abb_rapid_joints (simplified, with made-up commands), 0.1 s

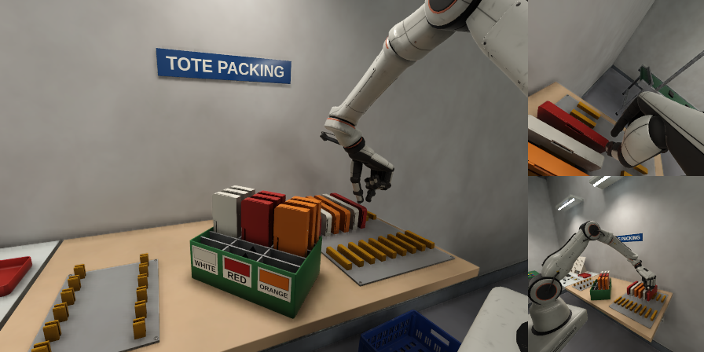R joints 28 39 86 -65 69 89, 576 -421 112, -1 -2 -100, -34 -94 2, 3, tips 22 49 177, 22 83 178, 9 62 105, -16 57 94, -31 56 84. Torso joints 542. Base. Camera 146 399 395, 74 -63 -24, -64 -77 2
MoveAbsJ [27.6,39.1,86.0,-64.6,68.9,89.5], v10, fine, tool0;
g_MoveTo 2.6;
Set_thumb [21.5,48.7,176.7];
Set_index [22.3,83.5,178.4];
Set_middle [9.2,61.8,105.5];
Set_ring [-16.2,57.1,93.6];
Set_little [-30.9,55.8,84.4];
Set_torso [541.7];
Set_base [0.0,0.0,0.0];

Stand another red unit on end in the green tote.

MoveAbsJ [27.6,39.4,86.0,-64.6,68.5,89.8], v20, fine, tool0;
g_MoveTo 3.6;
Set_thumb [21.6,47.7,176.7];
Set_index [22.2,84.0,178.5];
Set_middle [9.1,61.8,105.5];
Set_ring [-16.5,57.3,93.7];
Set_little [-29.8,55.8,84.4];
Set_base [-0.2,0.1,0.0];
